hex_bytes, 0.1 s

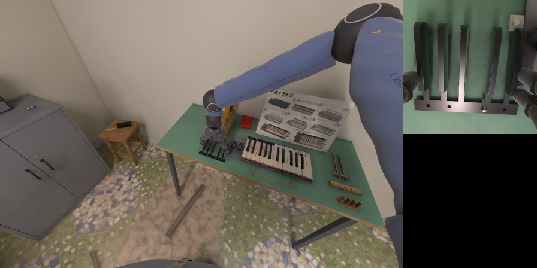R 76 670 592, 8 98 18, 91 0 -41, 126, tips 0 -77 177, 15 71 178, -15 71 178. Base. Camera 704, 0 69 73, 100 1 0

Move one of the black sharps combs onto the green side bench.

8007FB7F38008008002D68006747E780092B7F18009447F4800800800
